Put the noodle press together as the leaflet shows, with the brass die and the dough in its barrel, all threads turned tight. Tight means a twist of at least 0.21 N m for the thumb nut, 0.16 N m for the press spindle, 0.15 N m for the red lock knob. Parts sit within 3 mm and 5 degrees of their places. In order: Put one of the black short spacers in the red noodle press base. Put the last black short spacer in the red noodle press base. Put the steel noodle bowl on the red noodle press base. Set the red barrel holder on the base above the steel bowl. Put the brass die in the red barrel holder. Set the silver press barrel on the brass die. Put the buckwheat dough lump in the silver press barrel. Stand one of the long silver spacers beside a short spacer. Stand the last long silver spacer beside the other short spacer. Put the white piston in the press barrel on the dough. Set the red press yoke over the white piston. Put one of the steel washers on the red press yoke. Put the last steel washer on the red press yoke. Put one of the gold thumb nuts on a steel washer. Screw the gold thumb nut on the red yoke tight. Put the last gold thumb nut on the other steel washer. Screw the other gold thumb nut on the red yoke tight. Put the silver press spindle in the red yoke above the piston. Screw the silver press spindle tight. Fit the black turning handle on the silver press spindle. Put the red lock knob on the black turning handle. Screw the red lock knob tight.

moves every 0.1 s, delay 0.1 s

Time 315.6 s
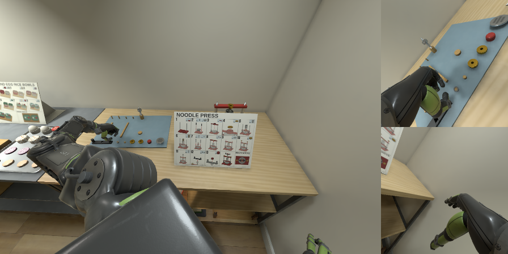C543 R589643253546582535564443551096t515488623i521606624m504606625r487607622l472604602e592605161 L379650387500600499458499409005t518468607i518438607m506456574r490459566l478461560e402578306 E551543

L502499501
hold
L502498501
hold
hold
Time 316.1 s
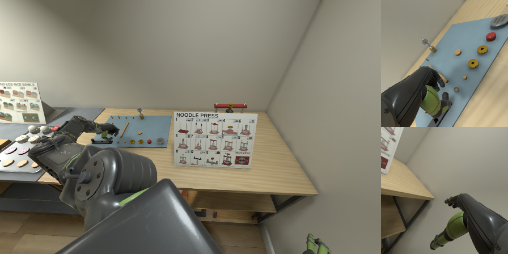C543 R589643253546582535564443551096t515488623i521606624m504606625r487607622l472604602e592605161 L379650387500600499458499409005t518468607i518438607m506456574r490459566l478461560e402578306 E551543

Lt500497500i500503500
Lt500495500i500505501
hold
Li501505500
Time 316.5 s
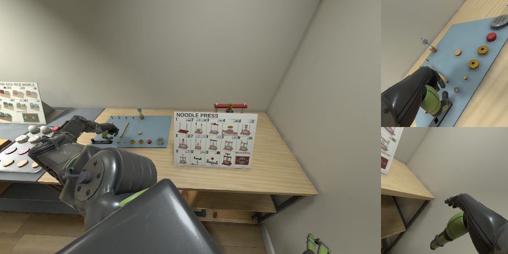C543 R589643253546582535564443551096t515488623i521606624m504606625r487607622l472604602e592605161 L379650387500600499458499409000t518464607i518442609m506456574r490459566l478461560e402578306 E551543

Li501506499
Lt500499500i501506499
Lt500498500
Lt500496500
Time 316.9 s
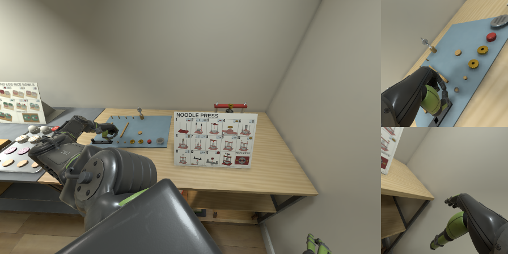C543 R589643253546582535564443551096t515488623i521606624m504606625r487607622l472604602e592605161 L379650387500600499458499409000t518462607i519448608m506456574r490459566l478461560e402578306 E551543

L501499499t500496500
L502507499t500498500
L502517500501501500500t500498498i500503498m500500499r500500499l501500499
L503519500m500500497r500500497l501500498
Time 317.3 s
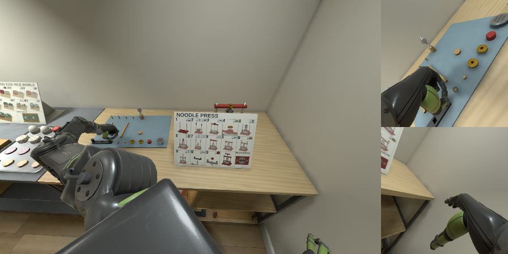C543 R589643253546582535564443551096t515488623i521606624m504606625r487607622l472604602e592605161 L379654387501600500458500409000t517460607i519448608m506456574r490459566l479461559e404580308 E551543

L504514499500501500500l500500497
L504507498m500500497r500500497
L506500497m500500497r500500497l500500498
L507496496r500499498l500499498
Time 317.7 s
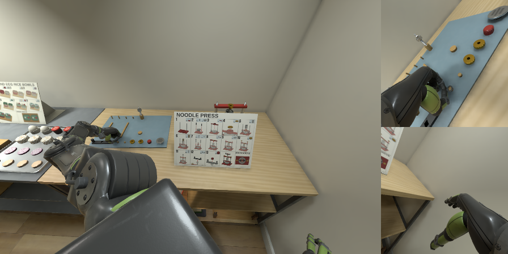C543 R589643253546582535564443551096t515488623i521606624m504606625r487607622l472604602e591605160 L381658387501600499457500410000t517460606i519449607m506456570r490459562l479461556e405583308 E551543

L507496496
L507497497t501497499m500500499
L508498497t501496498i501504498m500500498r499500499l500500499
L508499497m500500497r499499498l500500498
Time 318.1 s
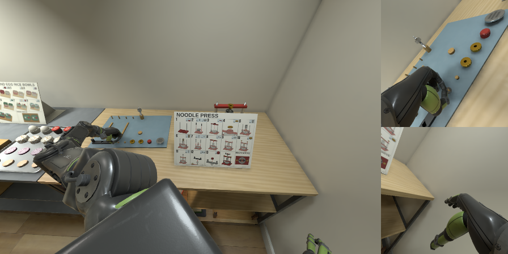C543 R589643253546582535564443551096t515488623i521606624m504606625r487607622l472604602e592605161 L384657386501600499457500410000t518460606i519449607m506456568r490459561l478460555e402582304 E551543

L507499497r500499497
L507499497m500499498l501499498
L507501497e500505494
L507502497e501506495
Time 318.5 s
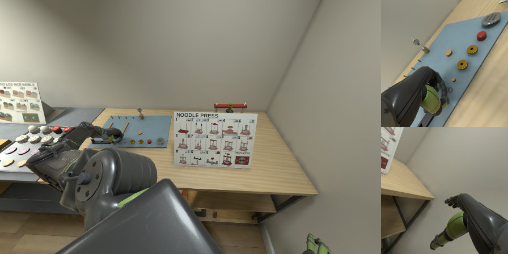C543 R589643253546582535564443551096t515488623i521606624m504606625r487607622l472604602e592605161 L386658384501600499457500410000t518460606i520449607m506455565r490458558l479459552e401583301 E551543

L507501497m500500499e500503496
L505498498t500499499i500500499m500501501r500500501l500501501e498498497
L504494498t500506500i499491500m500501505r500500502l500502504
L503489498t500512502i498485501m500500506r500502507l500501503
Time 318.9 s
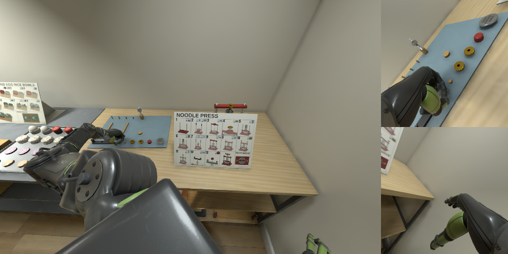C543 R588644253546582535564443551096t515488623i521606624m504606625r487607622l472604602e591605161 L388658383501600499457500410000t517461606i519447607m506456567r490458559l479460554e400582299 E551543

L501486498t500512501i498486501m500500506l501502504
L500489499m500500505
Lt500502499i499498500r500500502l500501502
Ll500500501
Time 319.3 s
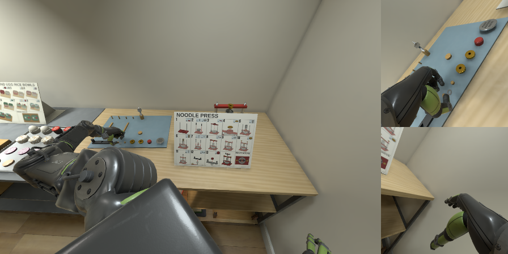C543 R588644253546582535564443551096t515488623i521606624m504606625r487607622l472604602e591605161 L388654383501600500457500410013t517473607i517433608m506456574r490460565l479462558e399580297 E551543

Ll500500501
hold
L501504499l500499501
L501510499
L501512500
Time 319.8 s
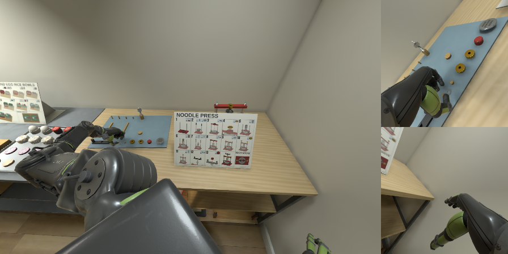C543 R588644253546582535564443551096t515488623i521606624m504606625r487607622l472604602e591605161 L388656383501600499457500410012t518472606i517434608m507456574r490460566l479461559e400582298 E551543

L501511500
L501507500
hold
hold
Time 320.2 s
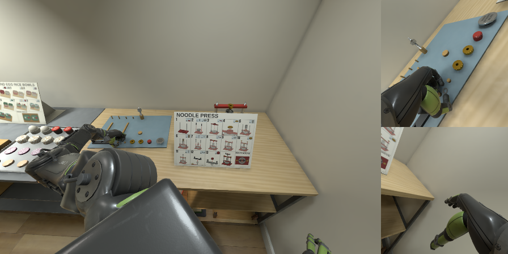C543 R588644253546582535564443551096t515488623i521606624m504606625r487607622l472604602e591605161 L388660383501600500457500410012t518472606i517434608m507456574r490460566l479461559e401584299 E551543

hold
hold
hold
L500500499i500499500
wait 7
Lt500495500i500505500
hold
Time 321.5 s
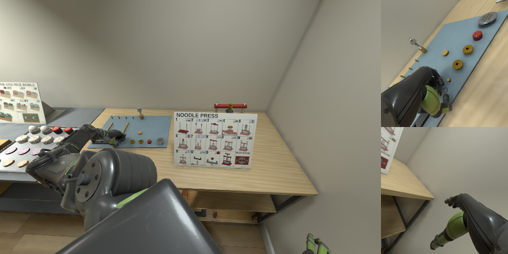C543 R588644253546582535564443551096t515488623i521606624m504606625r487607622l472604602e591605161 L388660383501600500457500410012t518472606i517433607m506456574r490460566l479461559e401584299 E551543

hold
Li500504500
Li500504501
L501500499t500499500i500504501
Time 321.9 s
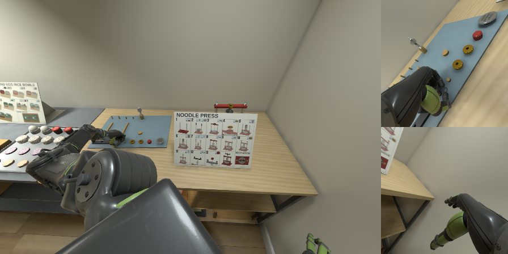C543 R588644253546582535564443551096t515488623i521606624m504606625r487607622l472604602e591605161 L388660383501600500457500410004t518467606i518440607m507456574r490460566l479461559e401584299 E551543

Lt500497500i501505500
Lt500497500i501505500
L501501499500500500500t500500499i500501499
L501501499t500497498i500503498m500500497r500500498l500500498
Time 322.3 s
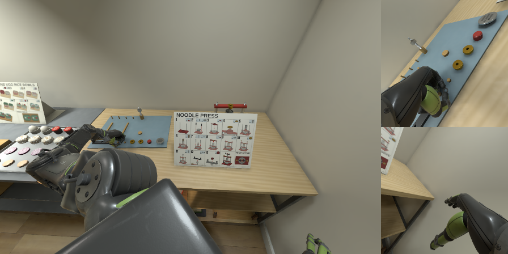C543 R588644253546582535564443551096t515488623i521606624m504606625r487607622l472604602e591605161 L388660383501600500457500410003t517467607i519442608m507456574r490460566l479461559e401584299 E551543

Lt501496497r500500497l501500497
Li501504499m500500497
Lm500500497r500500497l501499498
Lt500496498m500500497r500500497l500500498
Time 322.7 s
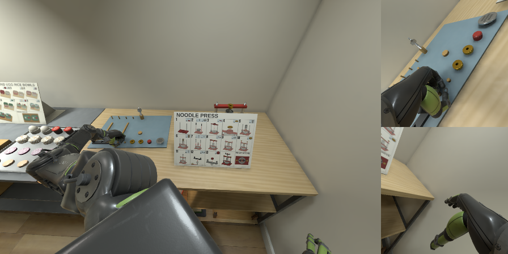C543 R588644254546582535564443551096t515488623i521606624m504606625r487607622l472604602e591605161 L388660383501600500457500410003t518467606i519441608m507456570r490460562l479461556e401584299 E551543

L501500499m500500497l500500498
L501498499m500500497r500500497l500500498
L501495499
L502490500m500500497r499499498l500499498
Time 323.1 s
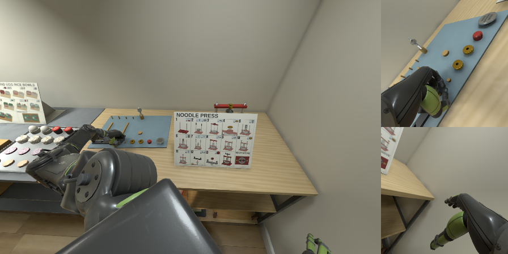C543 R588644253546582535564443551096t515488623i521606624m504606625r487607622l472604602e591605161 L388660383501600500457500410003t518467606i519441608m507456567r491460559l479460554e401584299 E551543

L502484500
L502481500
L501481500m500499500r500499499l500499500
L502483500t500497499
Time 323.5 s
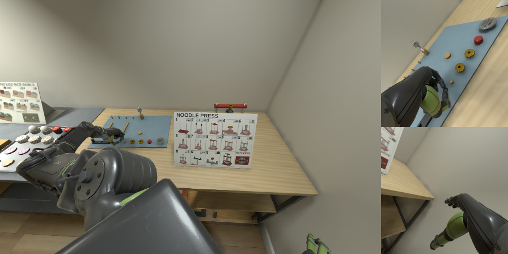C543 R589644253546582535564443551096t515488623i521606624m504606625r487607622l472604602e591605161 L388653383501600500457500410003t518467606i519442608m507456564r490459558l478459552e399580297 E551543

L502490500t500498499i500503498m500500501r500499500
Lm500501502r500500501l501501501
Lm500501502r500500502l501501502
Lm500500502
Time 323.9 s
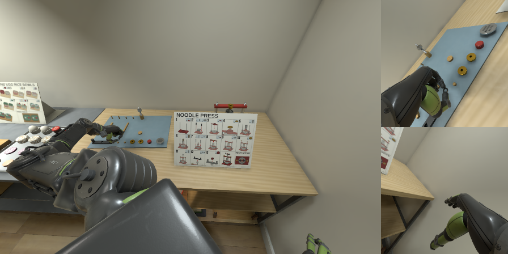C543 R588644253546582535564443551096t515488623i521606624m504606625r487607622l472604602e591605161 L388650383501600500457500410003t518467607i518442608m507456566r490458558l479459553e398578296 E551543

B502499500
B510493500
B522484500
B534476500
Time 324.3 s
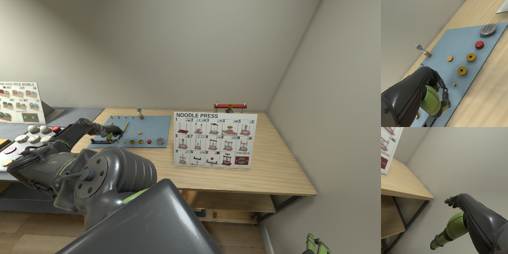C543 R590643253546582535564442551096t515488623i521606624m504606625r487607622l472604602e596605161 L389651383502600500457500410003t518467607i518442608m507456567r490458560l479460554e402578296 E551543

B542470499
B545468499
B543470500
B536474500
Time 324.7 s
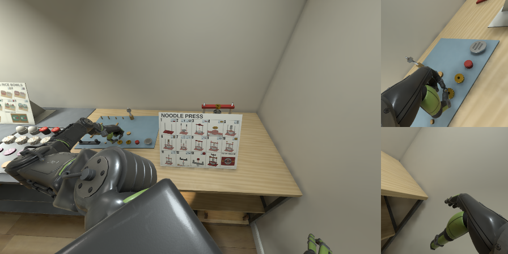C543 R589644253545582535565443551096t515488623i521606624m504606625r487607622l472604602e593605161 L388650383500600500457500410003t518467607i518442608m507456567r490458560l479460554e399578296 E551543

B526481500
B514490500
hold
hold
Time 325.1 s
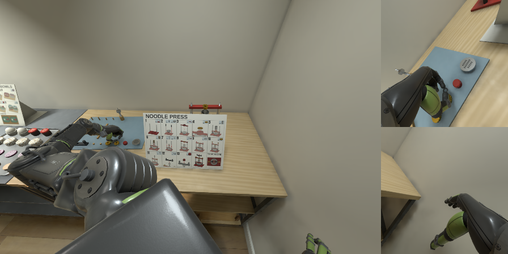C543 R587644253545582535565443551096t515488623i521606624m504606625r487607622l472604602e589605161 L387650383500600500457500410003t518467607i518442608m507456567r490458560l479460554e396579296 E551543

hold
hold
hold
hold
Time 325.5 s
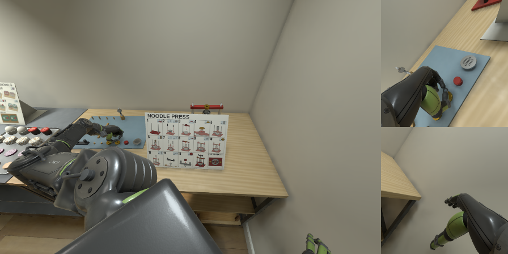C543 R589643253546582535564443551096t515488623i521606624m504606625r487607622l472604602e592605161 L388651383501600500457500410003t518467607i518442608m507456567r490458560l479460554e399578296 E551543

hold
hold
hold
L501497500
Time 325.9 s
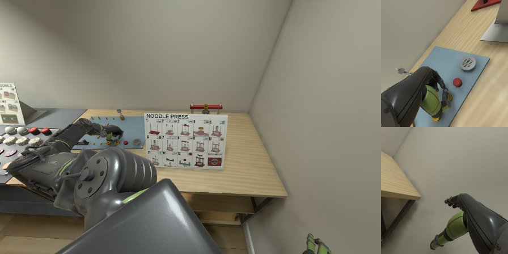C543 R589644253546582535564443551096t515488623i521606624m504606625r487607622l472604602e591605161 L388650383501600500457500410003t518467607i518442608m507456567r490458560l479460554e398578296 E551543

L503486500
L506474501
L516466505
L527462509
